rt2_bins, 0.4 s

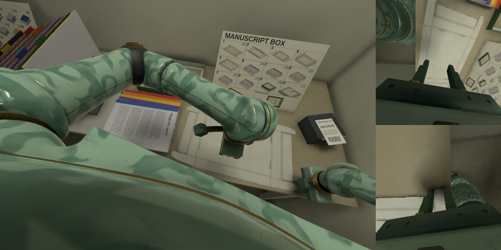R 324 -341 812, 1 0 -100, -94 -35 -1, 24. L 297 -12 1023, 18 2 -98, 97 16 19, 46. Base. Camera 89 26 1477, 41 18 -89, 41 -91 0

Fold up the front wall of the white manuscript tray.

0 130 128 152 125 150 128 222 128 128 128 128 128 128 148 128 128 128
